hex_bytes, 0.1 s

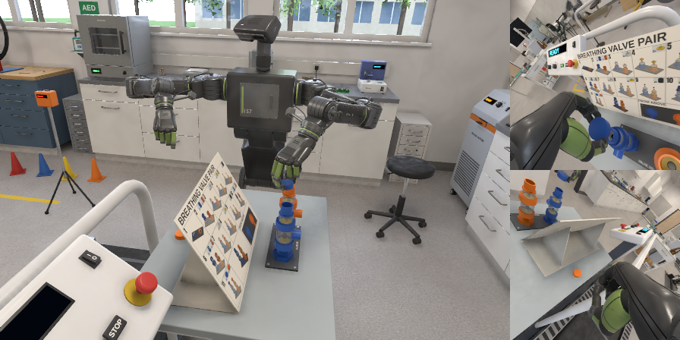R -284 442 1101, -1 100 -1, 26 -1 -97, 0, tips 16 41 103, 20 52 106, 6 45 60, -10 44 54, -22 43 49. L 102 430 837, 1 100 1, 77 -1 64, 34, tips 15 -21 124, 24 -71 125, 6 -70 125, -10 -43 56, -22 -42 51. Base. Camera 692, 1 43 90, 100 -3 0

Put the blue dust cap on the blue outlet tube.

800800800800800800FEB80080080080180D8058007F782B7FB7F78178027F981C7AE7EB8828027F880BCC9800800800800800800800800800800800800800800800800800800
